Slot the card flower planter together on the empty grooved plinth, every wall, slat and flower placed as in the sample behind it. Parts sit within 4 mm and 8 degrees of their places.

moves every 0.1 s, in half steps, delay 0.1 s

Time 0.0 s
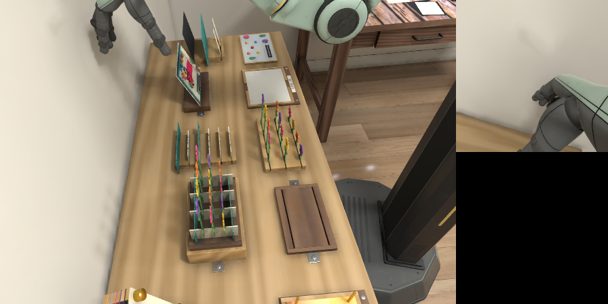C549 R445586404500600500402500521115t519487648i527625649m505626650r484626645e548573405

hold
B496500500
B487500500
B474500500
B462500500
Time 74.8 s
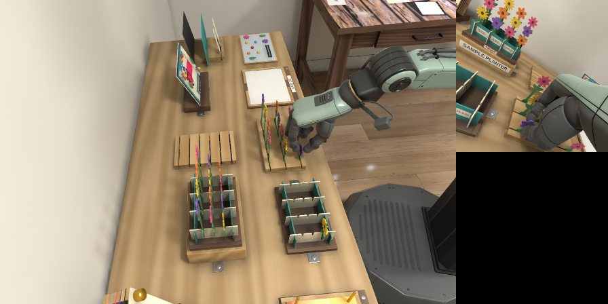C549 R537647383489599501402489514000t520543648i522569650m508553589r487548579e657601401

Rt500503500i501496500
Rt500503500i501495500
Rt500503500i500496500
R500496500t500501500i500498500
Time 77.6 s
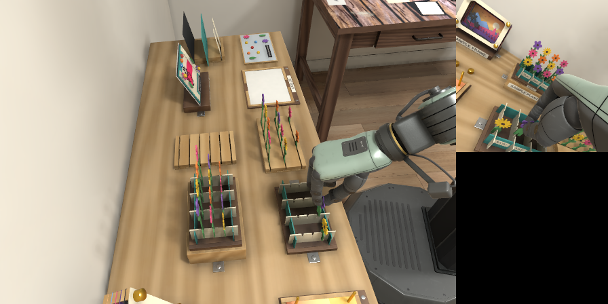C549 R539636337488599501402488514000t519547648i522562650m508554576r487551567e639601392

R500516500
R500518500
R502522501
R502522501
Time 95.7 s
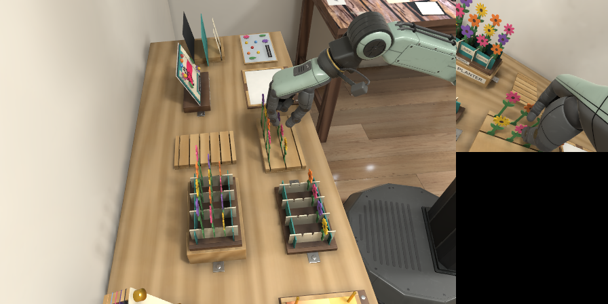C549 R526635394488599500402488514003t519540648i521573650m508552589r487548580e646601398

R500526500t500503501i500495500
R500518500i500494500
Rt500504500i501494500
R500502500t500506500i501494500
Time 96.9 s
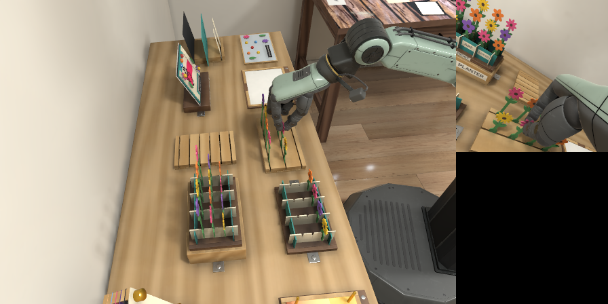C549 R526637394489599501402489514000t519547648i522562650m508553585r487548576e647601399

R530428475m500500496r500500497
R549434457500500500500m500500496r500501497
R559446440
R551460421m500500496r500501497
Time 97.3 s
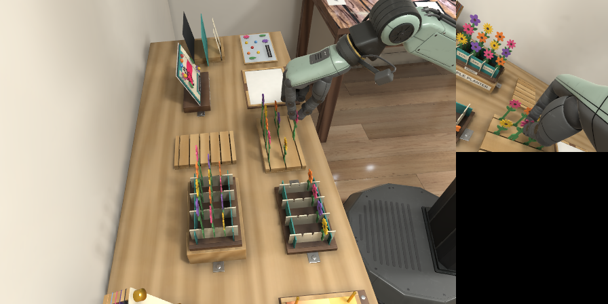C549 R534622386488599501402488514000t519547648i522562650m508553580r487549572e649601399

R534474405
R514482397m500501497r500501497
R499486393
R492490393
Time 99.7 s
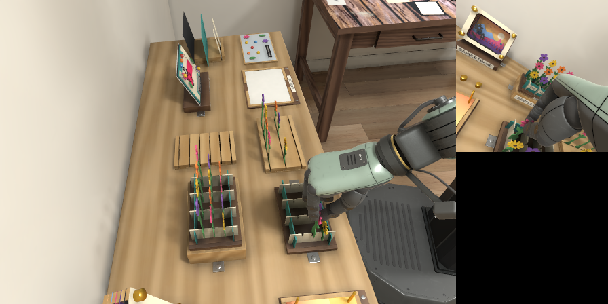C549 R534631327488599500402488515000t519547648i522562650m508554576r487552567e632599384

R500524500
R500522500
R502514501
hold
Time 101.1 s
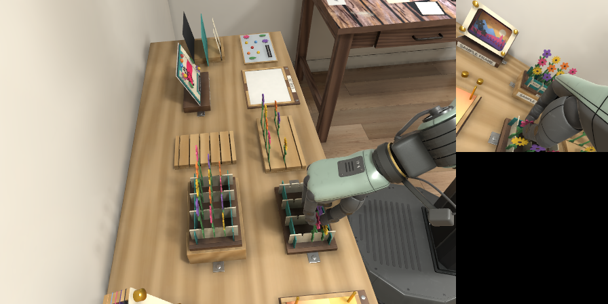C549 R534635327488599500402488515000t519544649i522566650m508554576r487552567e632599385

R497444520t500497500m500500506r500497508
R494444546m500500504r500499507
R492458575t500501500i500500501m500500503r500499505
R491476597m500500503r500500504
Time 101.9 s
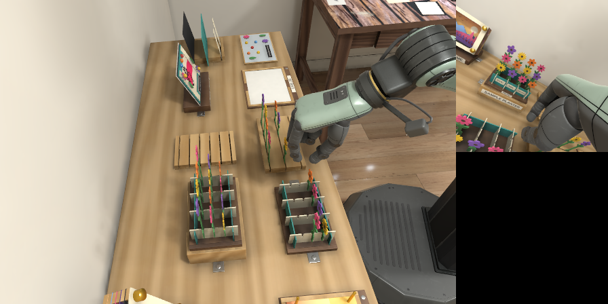C549 R531621357488599500402488514003t519540649i521572651m508552586r487549580e638601393

R489504605m499500503
R489506605
R489506605
R489506605503500500500
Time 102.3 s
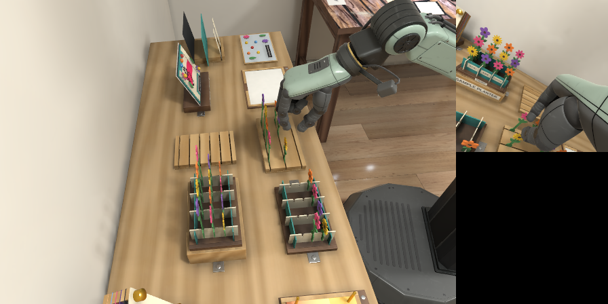C549 R529622380488599500402488514003t519540649i521572651m508552589r487549580e643601398

R488510604
R488512604
R490518601
R491528597
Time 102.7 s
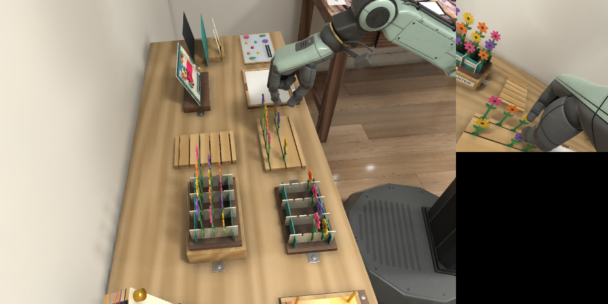C549 R526624403488599500402489514003t519540649i521572651m508552589r487549580e644601399

R492536572
R495540542
R499528517
R500510503
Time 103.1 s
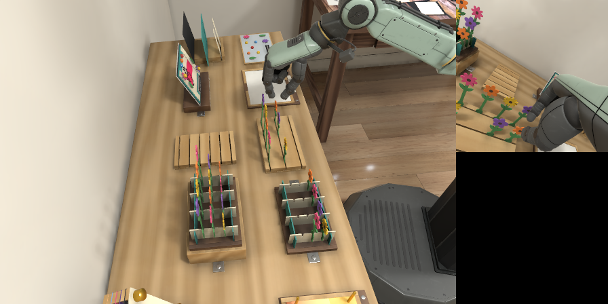C549 R525632417489599500402489514003t519540649i521572651m508552589r487549580e643601399

hold
hold
R497508500
R496518499
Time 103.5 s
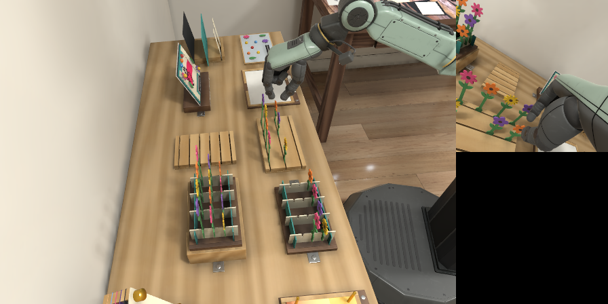C549 R525633417488599501402488514003t519540649i521572651m508552589r487549580e643601399

R496526499
R498530499t500501500i500497500
R500526500t500505500i500494500
R500518500i501494500
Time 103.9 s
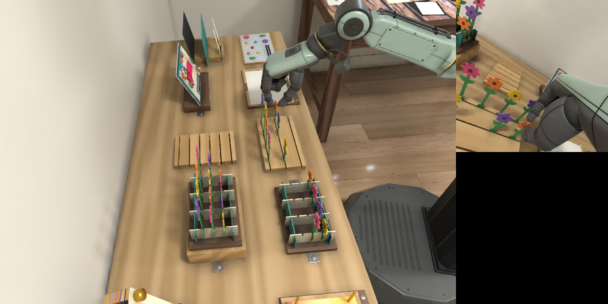C549 R524639417489599501402489514002t519541649i521571651m508552589r487549580e644601399

Rt500505500i501493500
R500502500t500504500
Rt500504500
Rt500502499i500496499
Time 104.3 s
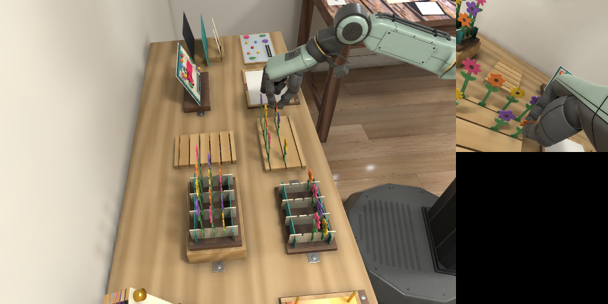C549 R524640417488599501402488514000t519546649i522564651m507552589r487549580e644601399

Rt501507497i502490496m500500498r500500498
R500498500t502513495i503485494m501500496r500500496
R500492500t502515495i503485494
R500476500m500500496r500500496
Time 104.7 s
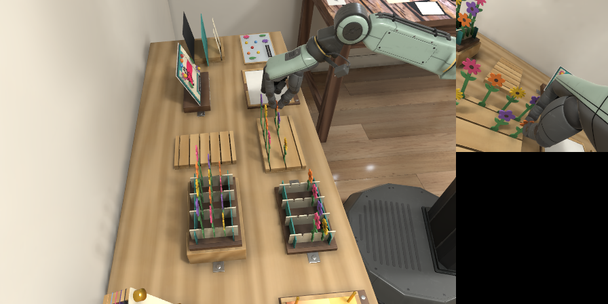C549 R524640417488599501402488514000t520547648i523562650m508552586r487549577e644601399

R501460498m500500496r500500497
R514440488m500500496r500500497
R528428474m500500496r500501497
R542440452
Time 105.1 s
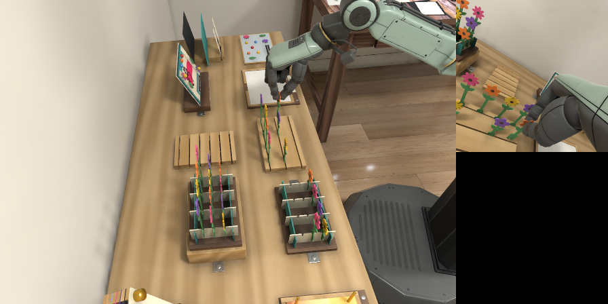C549 R526629415488599501402488514000t520547648i524562650m508552582r487549573e644601399

R548458431m500500496r500501497
R539472414
R522478403498498499500m500501497r500501497
R510484396
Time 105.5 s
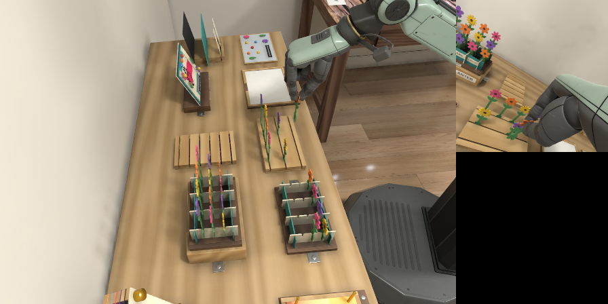C549 R535620399488599501402488514000t520547648i524562650m508552577r487550569e651601398

R504486394
R499486393
R498486395
R497488394
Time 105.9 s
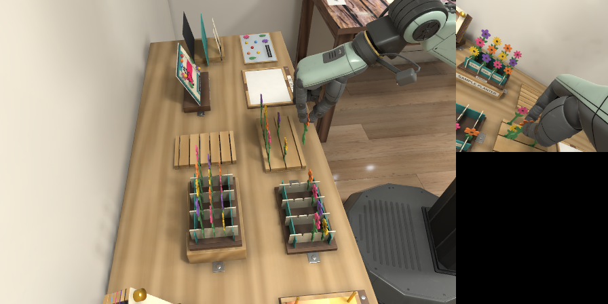C549 R536617376488599501402488514000t520547648i524562650m508553576r487551568e648601399

R495492395
R495498395
R494508397
R494528404
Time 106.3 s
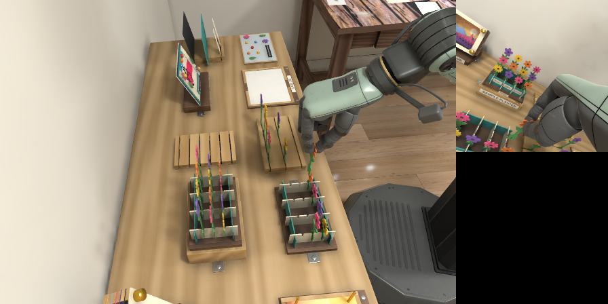C549 R534616353488599501402488514000t520547648i524562650m508553576r487551568e638601394

R497546416
R498552448
R499548479
R501530496
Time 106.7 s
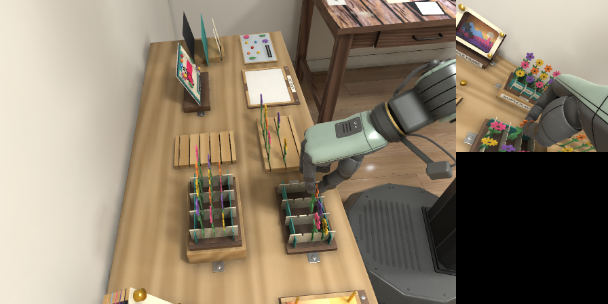C549 R534625337488599501402488514000t520547648i524562650m508553576r487551568e634600388

Rt503514495m500501500r499501499
hold
hold
R499500502503504502500
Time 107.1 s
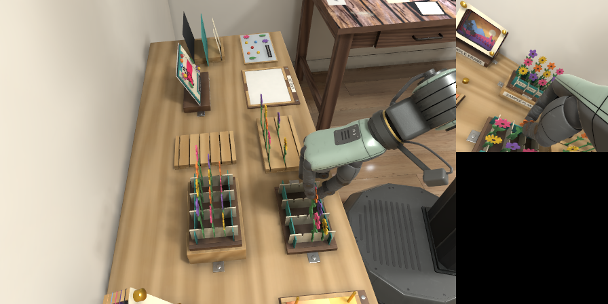C549 R534628337488599500402488514000t520547648i524562650m508554576r486552567e635600389

R498502503506508502500
R497506500
R498510499
R500514500
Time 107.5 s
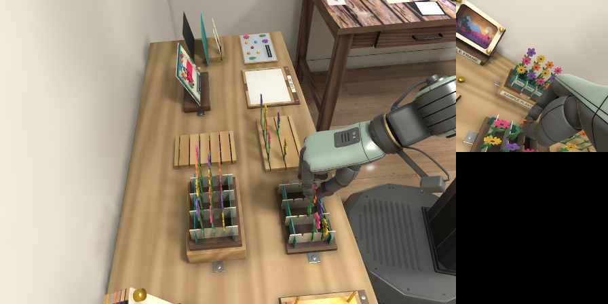C549 R533629337487599503402487517000t520547648i524562650m508554576r486552567e634600388

R502516501
R502518501
R502522501
R500524500
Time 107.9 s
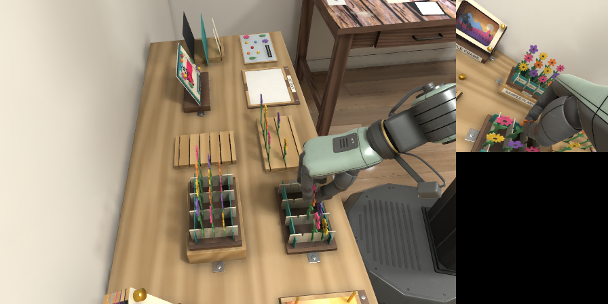C549 R533632337487599503402487517000t520547648i524562650m508554576r486552567e635600389

R500520500
R500512500
hold
hold
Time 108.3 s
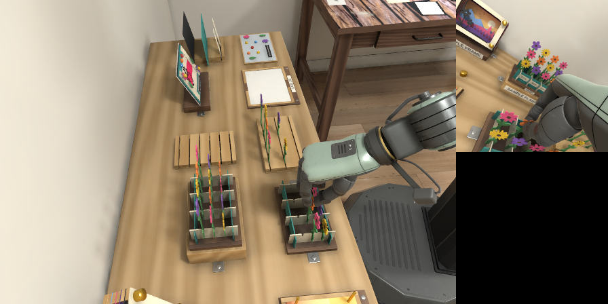C549 R534636337487599503402487517000t520547648i524562650m508554576r486552567e635600389

R500500500t503510497i501489496
Rt501503499i500496499
R498498499t500499500i500501500
hold
R499500502
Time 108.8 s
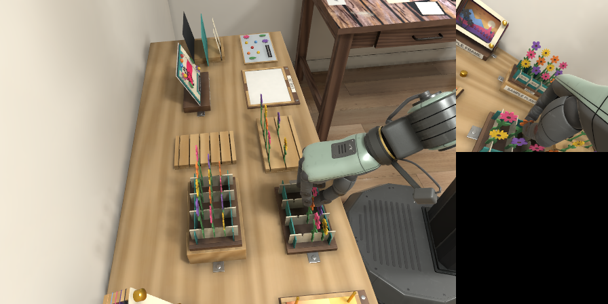C549 R533635337488599503402487517000t520546648i523563651m508554576r486552567e635600389

Rt500499500i500501500
Rt500497500i500503500
Rt500493500i499508499m500499504r500499504
R500494500i498507499m500500507r501497507
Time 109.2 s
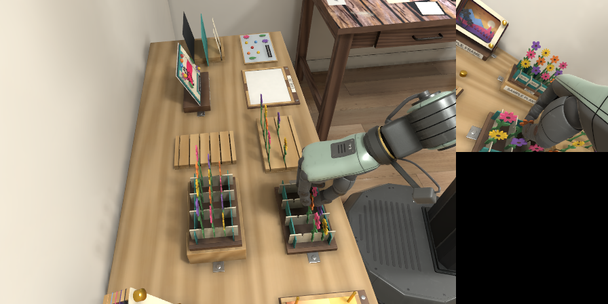C549 R533635337488599503402487517000t520544648i524565651m508554576r486552567e635600389

R501472498t500497500i498505500m500500507r501497508
R499450504t500501500m500501505r501498507
R495444529t500501500m500500503r500500505
R490450558498498499500m500500503r500500504
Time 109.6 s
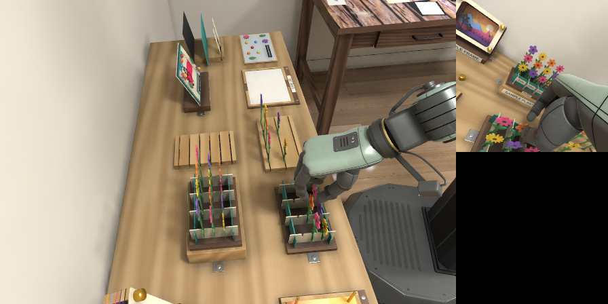C549 R533630338487599503402487517005t520539648i522572650m508554584r487548576e634600388

R487468586
R484486602m500500502
R483502606500498500500m500500502
R483510606500498500500
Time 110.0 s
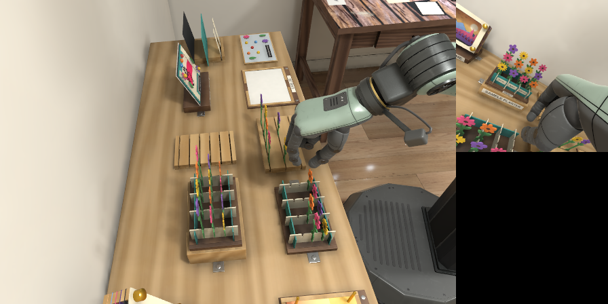C549 R531622355488599502402488516004t520540648i521572650m508554587r487548580e637601393

R483524603500498500500m500499502
R485536592
R491544564500500500500
R496540535
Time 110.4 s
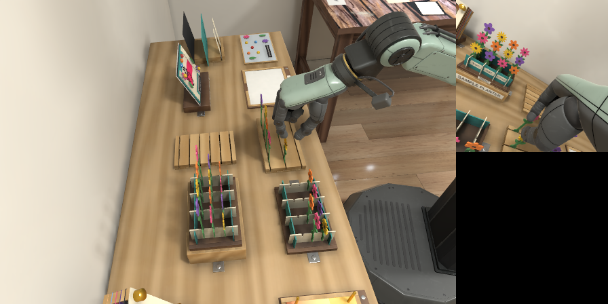C549 R527627377489599501402489514003t520540648i521572650m508553589r487548580e643601398

R497524513
hold
hold
R501500498
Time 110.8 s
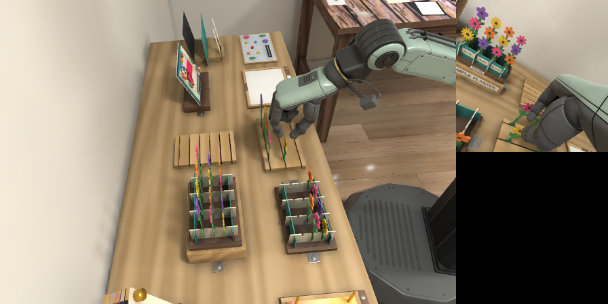C549 R526633382489599501402489514003t520540648i521572650m508553589r487548580e645601398

R500502500
R500510500
R500518500
R500526500
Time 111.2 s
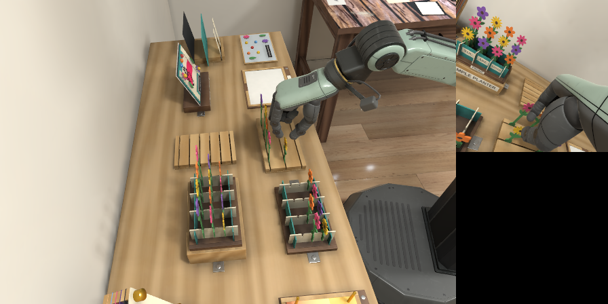C549 R526633382489599501402489514003t520540648i521572650m508553589r487548580e645601398

R500530500t500501500i500498500
R502526501t499504500i500495500
R500516500
Rt500504500i501495500
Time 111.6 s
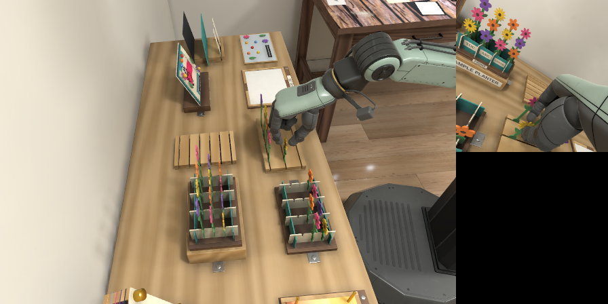C549 R526639382489599501402489514001t520541648i521570650m508553589r487548580e646601398

R501502498t500504500i500495500
Ri500495500
Rt500503500i500496500
R500498500t500501500
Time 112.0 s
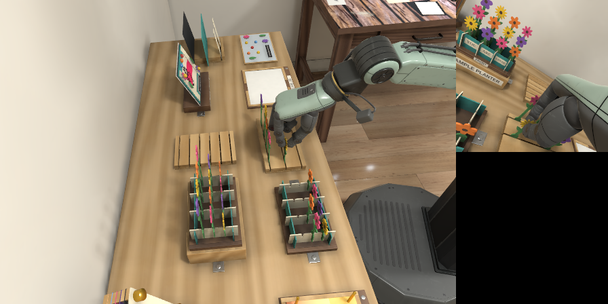C549 R527640382489599501402489514000t519546648i522565651m508553589r487548580e647601399

R499496502t501506498i501492497m500500498r500500498
R499490502t502512495i502488495m500499496r500500496
R500476500t502516494i502487494
R502462494t502517494i502490496m500500496r500500496
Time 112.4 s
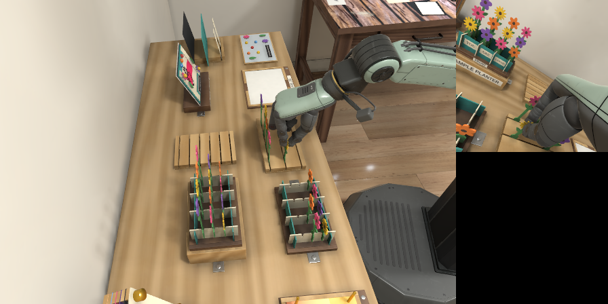C549 R526639382488599501402488514000t519545649i523560650m508552587r487548578e646601399

R504448478t502516495m500500496r500500497
R508444461m500500496r500500497
R512450439m500500496r500501497
R514462423
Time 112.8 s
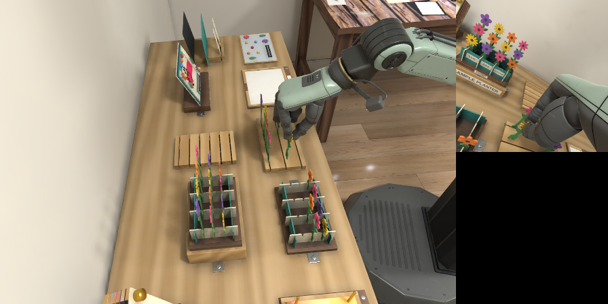C549 R528629377488599501402488514000t519544649i523559649m508552582r487548573e644601398

R515474415i501491496m500500496r500501497
R515484415
R515500418497498500500t503516494m500501497r500501497
R515514425
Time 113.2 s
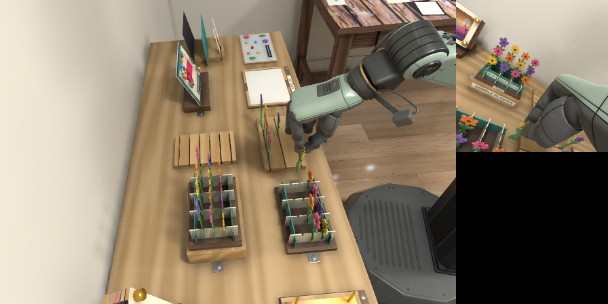C549 R531622359488599501402488514000t519544649i523559649m508552578r487550570e639601395

R509524449
R504528475t503517495m500501499r499501499
R502520491
R501506498500500500500
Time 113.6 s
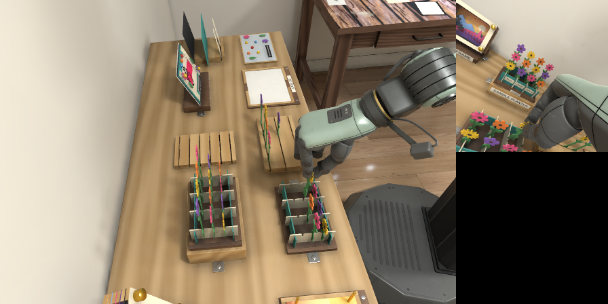C549 R533627348488599501402488514000t519544648i523559649m508553576r486551568e638601393

R502500501
hold
R499500502500500497500
R493500502499502494500
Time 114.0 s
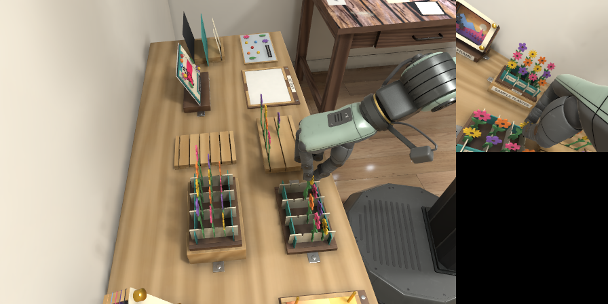C549 R533628347488599501402488514000t519544649i523559649m508554575r486551567e638601393

R490500503499504492500
R494506501499504492500i501492496
R498510499
R500514500
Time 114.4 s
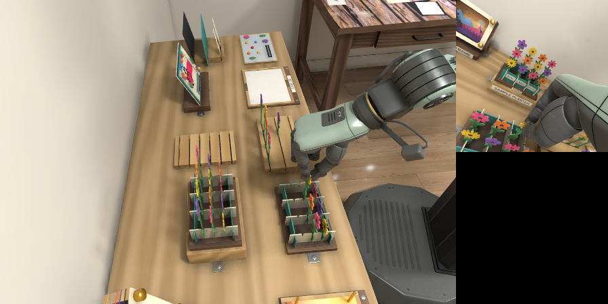C549 R532628348493600500402493516000t519545649i523559649m508554575r486551567e635600391

R500516500
R500518500
R500520500
R502524501
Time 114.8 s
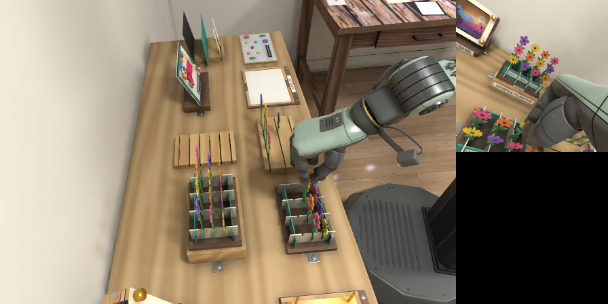C549 R532632348493600500402493516000t519545649i523559649m508554575r486551567e636600392

R502522501
R500514500
Rt504517494i501493497
hold
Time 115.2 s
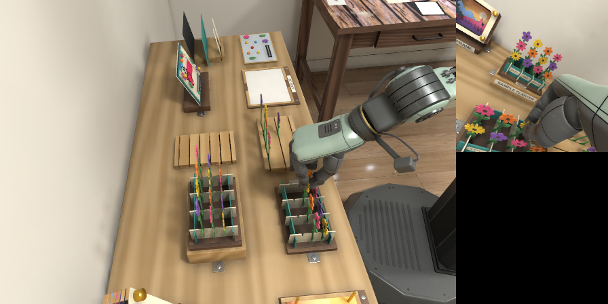C549 R532635348493600500402493516000t519545649i523559649m508554575r486551567e637601392

hold
R500500500t503512496i501495498
R500498500t501503499i500498500
Rt500499500i500501500
hold
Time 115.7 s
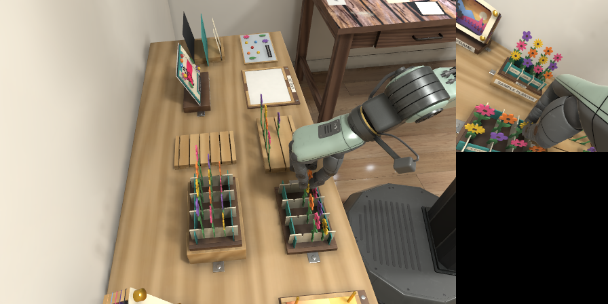C549 R532635348493600500402493516000t519544649i523560650m508554575r486551567e637601392

Ri500502501
Rt501500500
R500498500t501498500i499505502
R500480500t501494500i498514502m500499505r500499504
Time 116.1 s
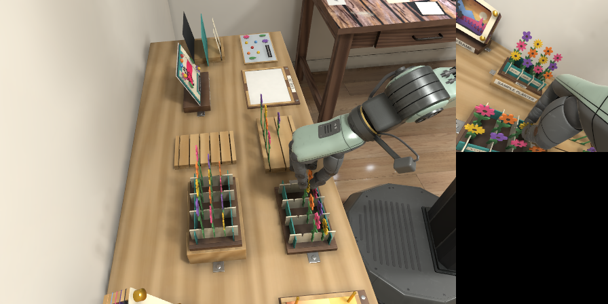C549 R532635348493600500402493516000t519542649i523561650m508554575r486551567e637601392

R500456503t500493500i497516501m500499507r501497507
R497442523t500496499i499508499m500500507r501498509
R495444549500498503500t500500499i500501499m500497505r500499507
R490460578t500502500m500498505r500500505
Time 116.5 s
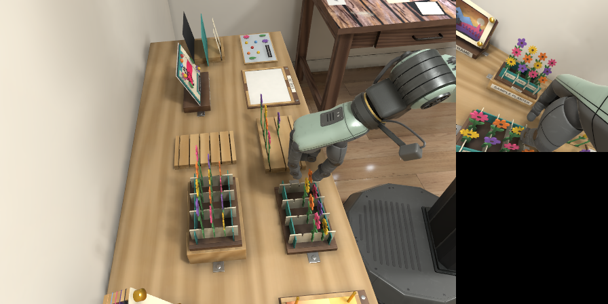C549 R532627350493600500402493516009t520536649i521574651m508553582r487549574e635600392

R488480600t500503500i500499500m500499504
R487494609502500501500t500503501m500502504r500500502
R487502611500500503500t500503500m500501502
R488508610500500503500m500501502
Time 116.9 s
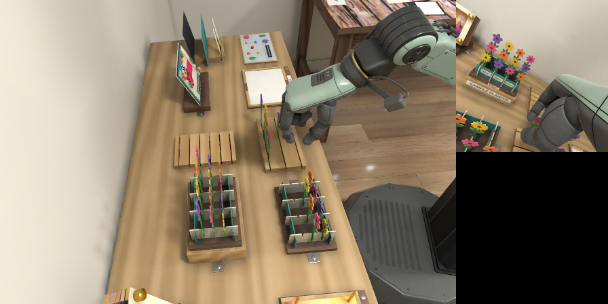C549 R529621370492600500401492515005t520538649i521573650m508552588r487549579e639601396

R487514609502500504500
R486522606
R487532601503500502500
R491540574
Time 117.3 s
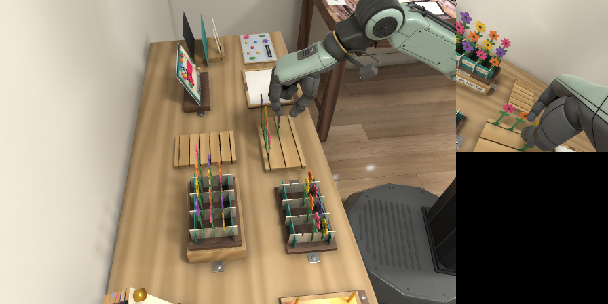C549 R526624394490599500402490514003t520540649i521573650m508553589r486549580e643601398

R495544542500500503500
R498532519
R501512506502500501500
hold
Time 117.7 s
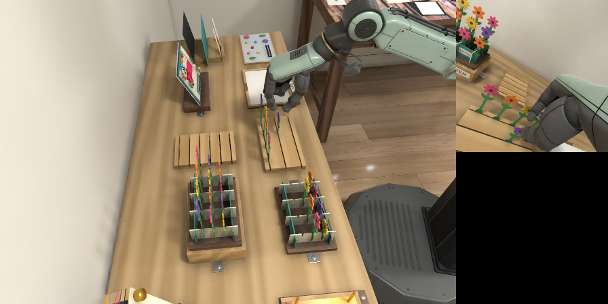C549 R525632405488599500402489514003t520540649i521573650m508553590r486549580e645601399

hold
R498508499
R498518499
R500526500
